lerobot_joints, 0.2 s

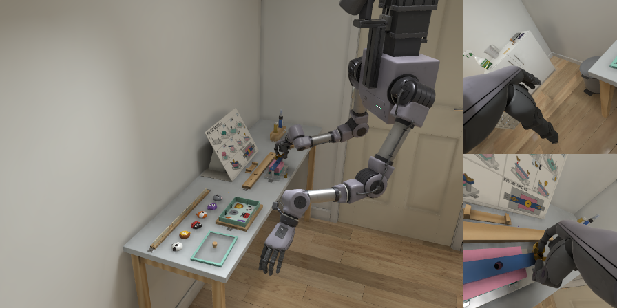R joints -16 16 98 -26 -75 83, 335 -468 65, 0 -7 -100, 30 -95 7, 7, tips 14 29 108, 22 58 110, 5 45 63, -12 43 56, -28 40 51. L joints 22 10 69 -15 -62 44, 590 425 118, 2 0 -100, -74 -67 -1, 96, tips 15 12 123, 26 -105 124, 5 -106 125, -16 -106 122, -40 -102 103. Torso joints 648. Base. Camera 867 1490 1048, -12 -90 -43, -99 14 -2
{"right_j1.pos": -15.8, "right_j2.pos": 15.8, "right_j3.pos": 98.3, "right_j4.pos": -25.7, "right_j5.pos": -75.0, "right_j6.pos": 83.0, "right_grip.pos": 8, "right_thumb_x.pos": 14.5, "right_thumb_y.pos": 29.3, "right_thumb_z.pos": 108.0, "right_index_x.pos": 21.9, "right_index_y.pos": 58.4, "right_index_z.pos": 109.8, "right_middle_x.pos": 5.0, "right_middle_y.pos": 44.9, "right_middle_z.pos": 62.6, "right_ring_x.pos": -11.8, "right_ring_y.pos": 43.2, "right_ring_z.pos": 55.7, "right_little_x.pos": -27.7, "right_little_y.pos": 39.8, "right_little_z.pos": 51.1, "left_j1.pos": 22.1, "left_j2.pos": 10.3, "left_j3.pos": 68.9, "left_j4.pos": -15.2, "left_j5.pos": -62.2, "left_j6.pos": 44.4, "left_grip.pos": 100, "left_thumb_x.pos": 15.0, "left_thumb_y.pos": 12.0, "left_thumb_z.pos": 123.1, "left_index_x.pos": 25.9, "left_index_y.pos": -105.4, "left_index_z.pos": 124.4, "left_middle_x.pos": 5.0, "left_middle_y.pos": -106.2, "left_middle_z.pos": 125.3, "left_ring_x.pos": -16.1, "left_ring_y.pos": -106.3, "left_ring_z.pos": 121.7, "left_little_x.pos": -39.7, "left_little_y.pos": -102.0, "left_little_z.pos": 103.2, "t1.pos": 647.6, "forward.pos": 0.0, "left.pos": 0.0, "turn_left.pos": 0.0}

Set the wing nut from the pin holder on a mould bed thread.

{"right_j1.pos": -15.8, "right_j2.pos": 15.7, "right_j3.pos": 98.3, "right_j4.pos": -25.8, "right_j5.pos": -75.0, "right_j6.pos": 83.0, "right_grip.pos": 19, "right_thumb_x.pos": 15.5, "right_thumb_y.pos": 21.7, "right_thumb_z.pos": 108.5, "right_index_x.pos": 22.9, "right_index_y.pos": 68.0, "right_index_z.pos": 109.3, "right_middle_x.pos": 5.0, "right_middle_y.pos": 43.9, "right_middle_z.pos": 67.1, "right_ring_x.pos": -11.8, "right_ring_y.pos": 41.7, "right_ring_z.pos": 60.2, "right_little_x.pos": -27.7, "right_little_y.pos": 38.8, "right_little_z.pos": 54.1, "left_j1.pos": 22.1, "left_j2.pos": 10.4, "left_j3.pos": 69.0, "left_j4.pos": -15.2, "left_j5.pos": -62.2, "left_j6.pos": 44.4, "left_grip.pos": 100, "left_thumb_x.pos": 15.0, "left_thumb_y.pos": 11.9, "left_thumb_z.pos": 123.1, "left_index_x.pos": 25.9, "left_index_y.pos": -105.4, "left_index_z.pos": 124.4, "left_middle_x.pos": 5.0, "left_middle_y.pos": -106.2, "left_middle_z.pos": 125.3, "left_ring_x.pos": -16.1, "left_ring_y.pos": -106.3, "left_ring_z.pos": 121.7, "left_little_x.pos": -39.7, "left_little_y.pos": -102.0, "left_little_z.pos": 103.2, "t1.pos": 647.5, "forward.pos": -0.1, "left.pos": -0.1, "turn_left.pos": 0.0}
